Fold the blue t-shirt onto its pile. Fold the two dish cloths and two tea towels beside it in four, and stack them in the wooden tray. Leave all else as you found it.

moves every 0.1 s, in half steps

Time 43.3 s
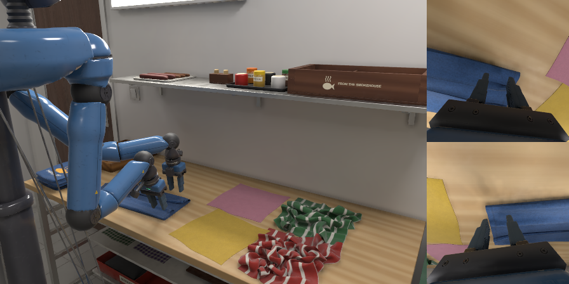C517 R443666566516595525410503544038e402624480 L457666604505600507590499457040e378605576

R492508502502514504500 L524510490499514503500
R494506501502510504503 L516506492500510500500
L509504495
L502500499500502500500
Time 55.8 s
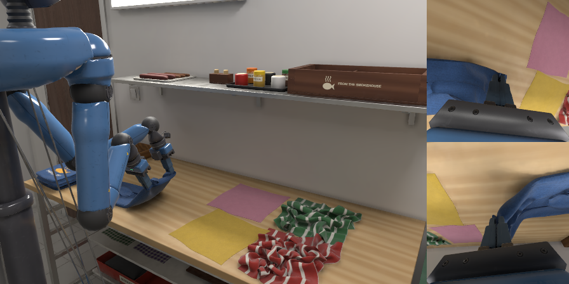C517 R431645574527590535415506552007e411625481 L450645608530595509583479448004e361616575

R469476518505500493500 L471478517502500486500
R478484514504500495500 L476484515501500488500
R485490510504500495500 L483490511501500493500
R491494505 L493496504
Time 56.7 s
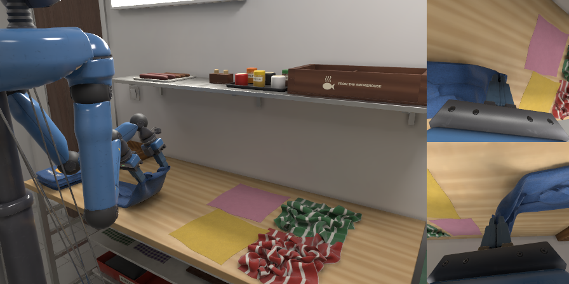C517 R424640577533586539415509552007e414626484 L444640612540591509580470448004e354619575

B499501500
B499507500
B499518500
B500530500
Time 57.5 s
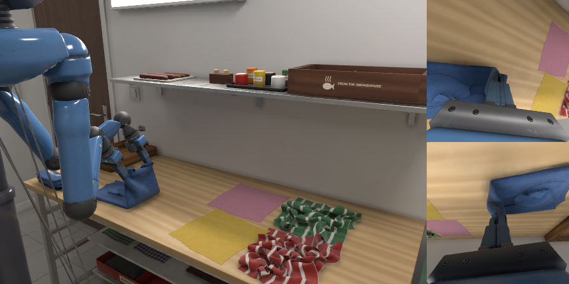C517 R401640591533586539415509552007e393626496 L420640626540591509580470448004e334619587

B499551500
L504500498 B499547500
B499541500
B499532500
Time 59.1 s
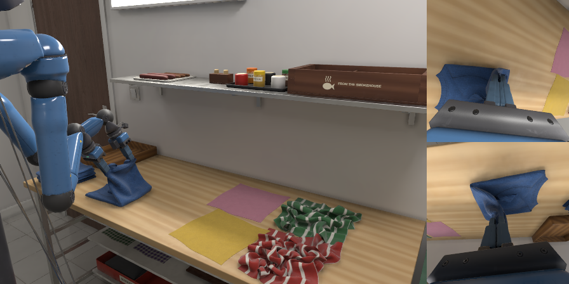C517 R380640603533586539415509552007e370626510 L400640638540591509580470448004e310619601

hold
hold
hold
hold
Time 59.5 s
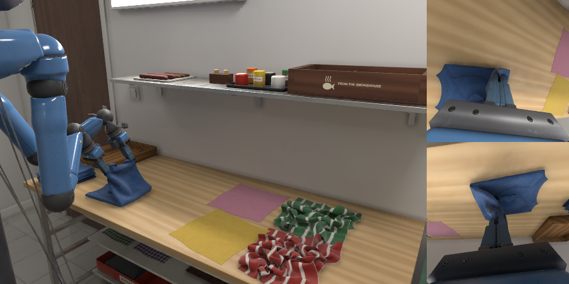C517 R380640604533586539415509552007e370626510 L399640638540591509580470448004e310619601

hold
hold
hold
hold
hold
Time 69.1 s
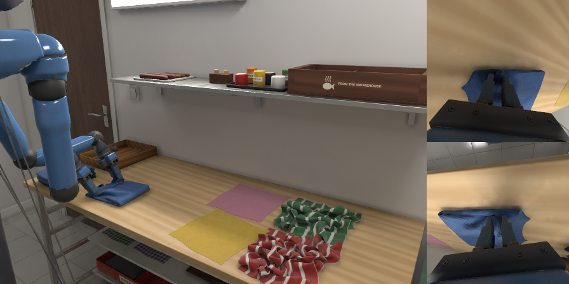C517 R359671615542589518419527553020e366627531 L379671649545589487576455453020e295624602

R496502505510496515500 L495502503505502518500
R494502505510496515500 L495502503505502518503
R491502505508496516500 L491502505505500518500
R490502507508496516500 L489502505506500520500
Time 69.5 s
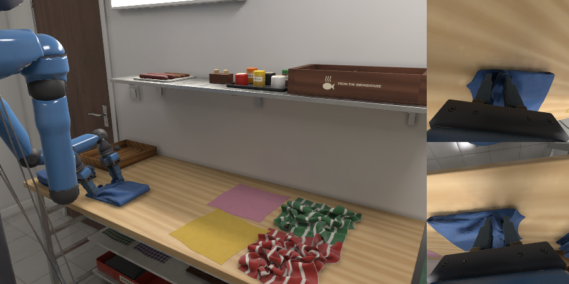C517 R358672616529592526415512552026e368628526 L378671650531595491581469451028e299622604

R485502510508496516500 L484504508506500520500
R480502513508496516503 L479504511506500520500
R479500515509498518500 L475504513508500520500
R477500516508498516500 L476502515507500519500
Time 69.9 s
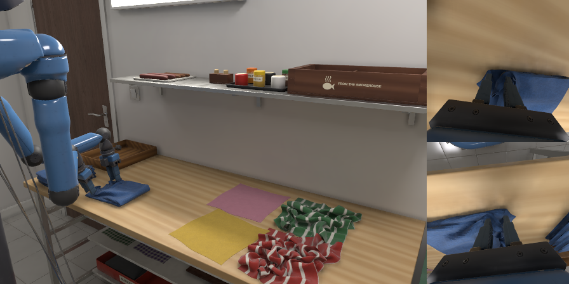C517 R354672619516593532414498550029e369627524 L373672652516599496585484450028e302621605

R478500514505498509500 L478500514504500512500
R480500513502498504500 L481500512503500505500
R480500513 L480502510
R480500510501500502500 L479502511501500502500
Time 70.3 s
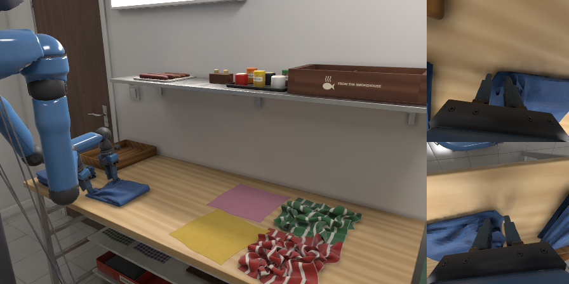C517 R349672622512593535413493549029e368628526 L369673655510599498586490449028e301621605

R480500510501500502500 L479500511
R483500511 L482498509501500502500
R490500507501500502500 L489500505
R496500502
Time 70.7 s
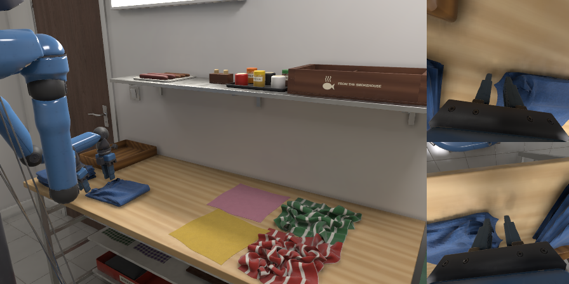C517 R345672624511593535413491549029e367628529 L365673657509600498586492449028e300622605

L500500500
hold
hold
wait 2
R499492498502500499500 L499492503496496497500
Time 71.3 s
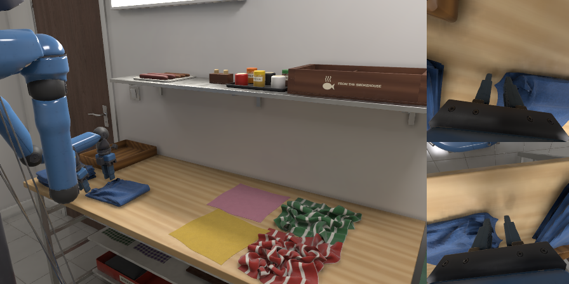C517 R345672624510593535413491549029e367628528 L365673657509600498586492449028e300622606

R498484496504500500503 L496482506495494496504
R499476494506498499500 L496472509494492492500
R501468493508498498507 L495468507492488488508
R504466491511500499500 L496464506489486488500
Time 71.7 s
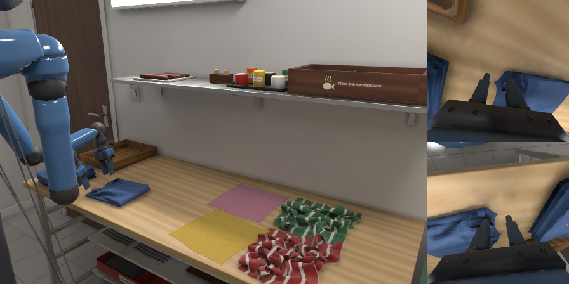C517 R345666622511591541413489548036e368628526 L364666659516598493589482457036e299622607

R508466489512500501503 L500464504486482487504
R520474486506500499500 L504472500489476492500
R533482481499500498503 L507482492493470499504
R546486472 L512486485495466503500
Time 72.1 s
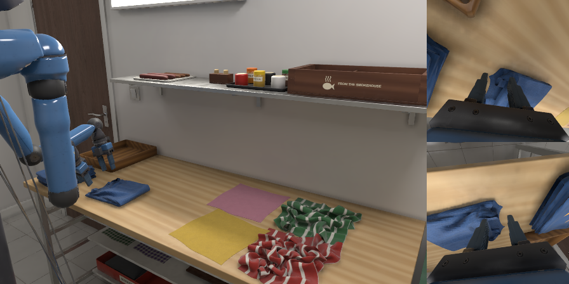C517 R350661619511589544413488547042e370627520 L365661658522597490593476474044e298622608

R560488463497502499503 L518488477496464505504
R572490456 L523490470496464505500
R577490454496500497503 L526490467494466505504
R576492455 L525492465494466505500
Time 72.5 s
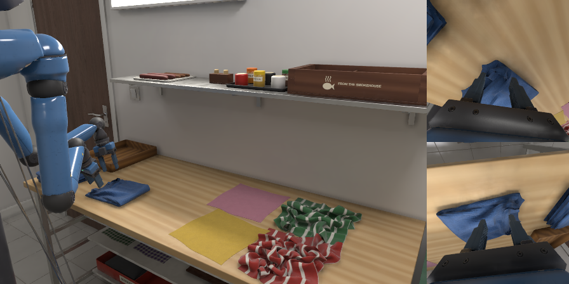C517 R367659609512590542413489548048e370626509 L370658651521597492598479505052e299622606

R570494457498502496500 L525494465496466505504
R562498464496502497500 L521496467496466505500
R553500471495500498503 L519498468494466505500
R544504475493500499500 L516502465494466505500
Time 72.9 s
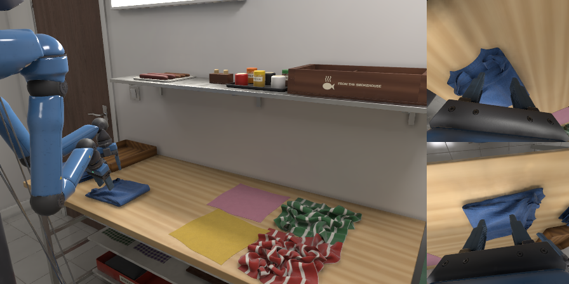C517 R379658602513591539413491548051e365624501 L375658645519598494594483528056e301622603

R541506479493502499500 L515504463494466505504
R540512482493502499500 L513508460492466506500
R538516483491500500500 L512510458492466506503
R536518486491500500500 L512512458494468505500
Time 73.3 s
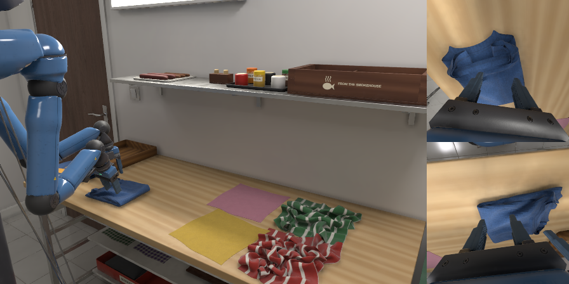C517 R388661597513593534413494549051e361624502 L378660636516598494584490553063e302622600

R532520488491502500500 L509514461494468505500
R525520492491502500500 L506516468494466505500
R520520494491500500500 L504516473494468505503
R512522496492500502500 L503516480493476504500
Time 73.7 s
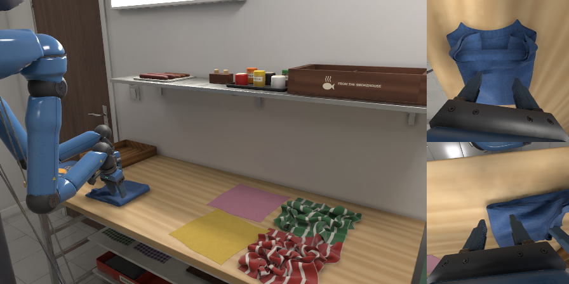C517 R394666595512596527413497550051e359624505 L379663628513599493567496574066e302623597

R504522500494500501500 L501518488496484502500
R503522501 L499520494498492501500
R500524500498500501500 L500520496
R499524498 L501518497500500500500
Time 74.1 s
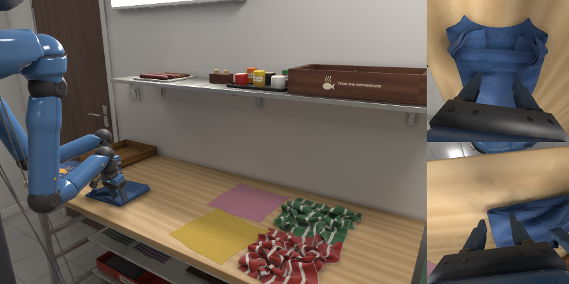C517 R394672595511596524413498550051e360625507 L379668626513599492563498578066e301623597

R500518500498500501500 L499518498
R500514500 L499514498
R500510500498500501500 L500508500
R500506500 L500504500
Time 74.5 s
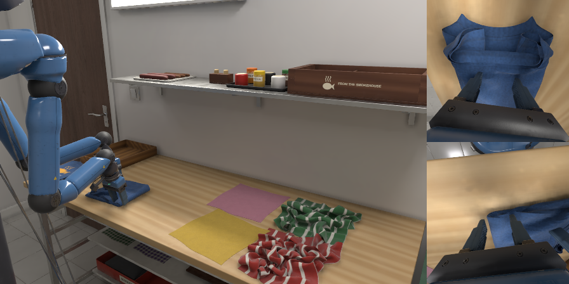C517 R394674595511597523413498550051e360625507 L379671626513599492563498578066e300623596

hold
hold
hold
R500502500501500506500 L498500501501498502500
R499506498500498513500 L498502501502496504503
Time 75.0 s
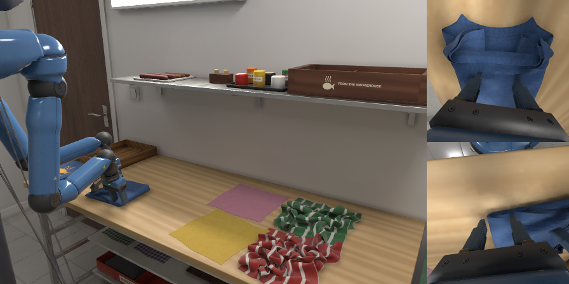C517 R395675595509597523413496550051e359625508 L379671626513599492562498578066e300623596

R497506499499498516500 L497502499502494504500
R498504501501498515500 L496502500501494502505
R498502501501498511500 L493502504501496502500
L491502505
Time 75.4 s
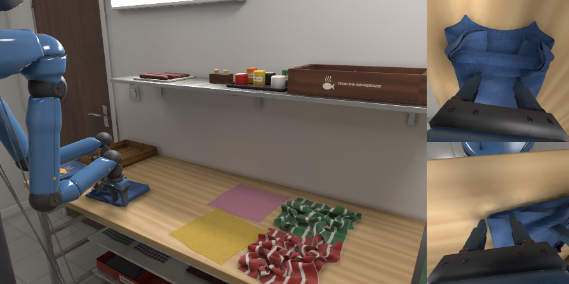C517 R394676595498597524414486548051e359626511 L378672627511599494559499581071e300623596

R500500500499500503500 L489500505
R500500500 L486500507
L482502509
L479502511500500500503
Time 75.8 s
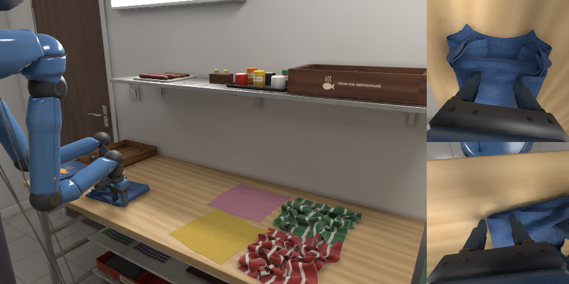C517 R394676595497597523414485548051e359626511 L375672628511599494559499581071e298624596

L478500514
L478500514
L480500513
L480500513
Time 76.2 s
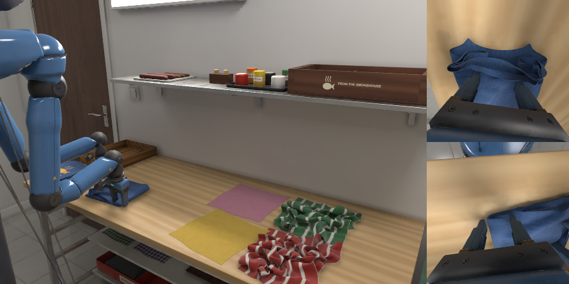C517 R394676595497597523414486548051e359626511 L370672631511599494559499581074e295625596

L480502513
L480504513
L480504510
L480504510
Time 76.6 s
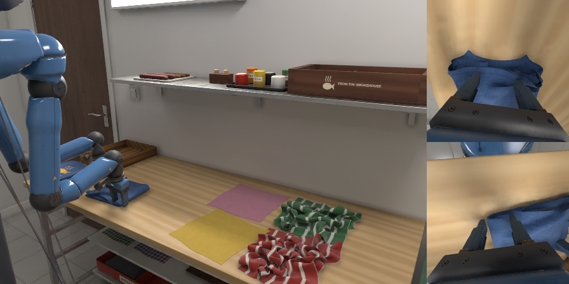C517 R394676595497597523414486548051e359626511 L366673634511599494559499581074e293625595

L480504513
L478502514
L478500514
L476500515
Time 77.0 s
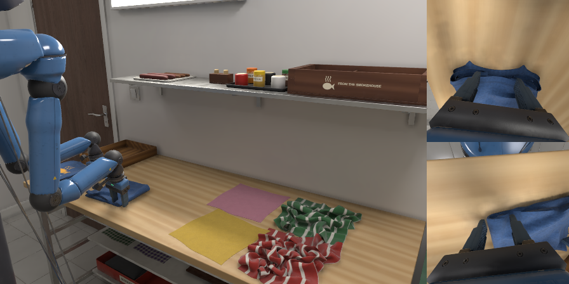C517 R394676595497597523414486548051e359626511 L361673637511599494559499581074e290626595

L473500514
L472500515
L475500513
L483496511
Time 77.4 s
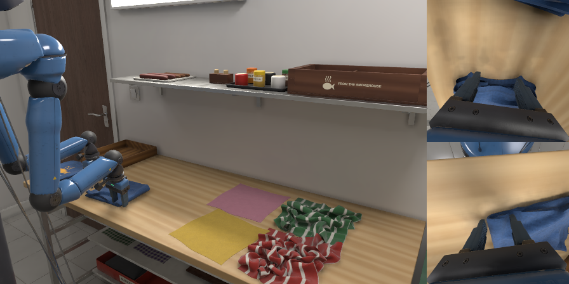C517 R394676595497597523414486548051e359626511 L355673640511599494559499581074e287626594

L488486508
L492476506
L494464505
L498460505
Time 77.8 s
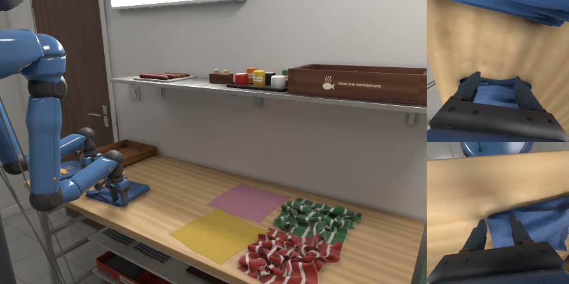C517 R394676595497597523414486548051e359626511 L353668642511599494559498581074e287626594

L499474503
hold
hold
hold
hold
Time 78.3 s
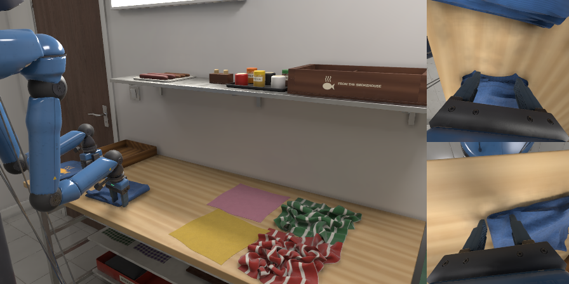C517 R394676595497597523414486548051e359626511 L353665642511599494559499581074e288626595

L506496499501504502500
L513494498503508501497
L520492499504514500500
L524490499504520500500
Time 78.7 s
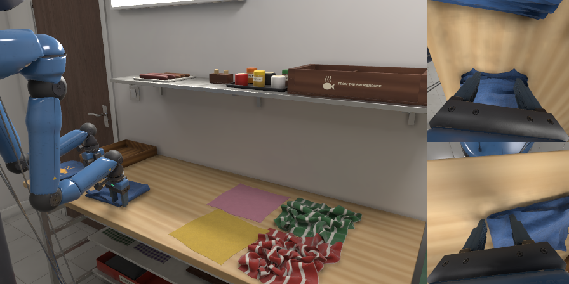C517 R394676595497597523414486548051e359626511 L356664642510599495564497577073e290626596

L532488497505524502496
L538486496508528503496
L542486494509530500500
L544488493509532500500
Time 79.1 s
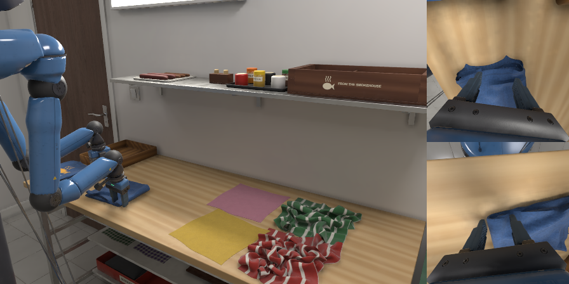C517 R394676595497597523414486548051e359626511 L365661641508600499581494559067e296624598

L544490493509532500500
L545492495509530500496
L546494494510530502500
L547496492510530502500
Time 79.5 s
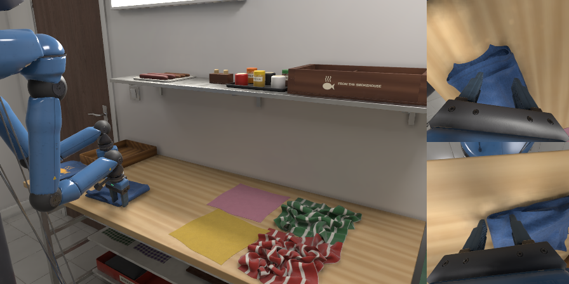C517 R394676595497597523414486548051e359626511 L376659639508600505592491537063e303622599

L547498492508530503500
L547498492506532504496
L553500489505534506500
L558502486506534508500
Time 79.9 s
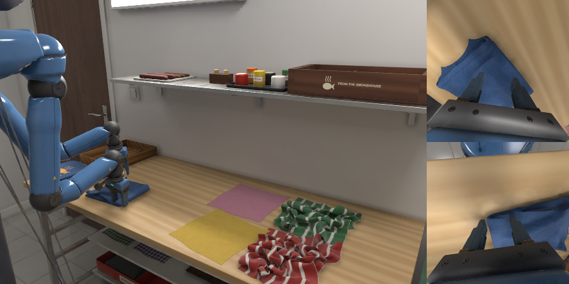C517 R394676595497597523414486548051e359626511 L385659637506600508599493515059e311619601

L562504486506532508500
L564506485506532508497
L562508484506534508500
L561508482505534506500
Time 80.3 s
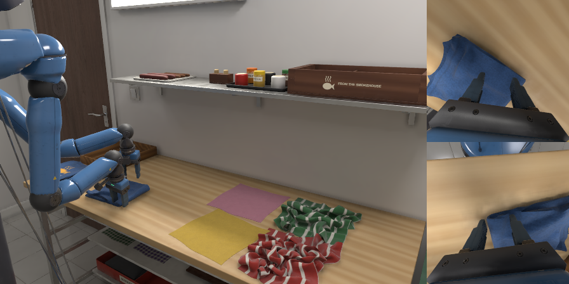C517 R394676595497597523414486548051e359626511 L401661634501599512599501486056e324612601

L555508485506534508500
L550510488505534509496
L542512490505534509500
L534516492506532508500
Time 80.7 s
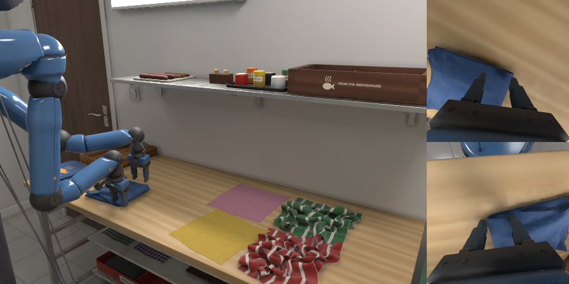C517 R394676595497597523414486548051e359626511 L412664631497599517592509461052e335604601

L525522492505524506500
L517528494503514505500
L510532497502508504500
L505532497501506502500
